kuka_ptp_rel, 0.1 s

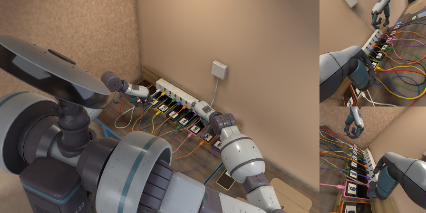R joints 31 53 -36 114 55 -33 -17, 651 -185 153, 44 15 -89, 53 75 39, 17, tips 24 31 134, 25 85 135, 9 54 93. L joints 25 27 -17 114 48 -73 -26, 619 127 133, 18 -6 -98, -59 80 -15, 0, tips 24 -47 132, 28 -67 135, 9 -54 87. Torso joints 554. Base. Camera -256 -379 1177, 62 29 -72, 41 -91 -1

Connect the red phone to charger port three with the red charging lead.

R: GRIP(17.3)
L: PTP_REL {A1 2.06, A2 0.14, A3 -1.40, A4 -2.03, A5 2.62, A6 -0.68, A7 -3.73}
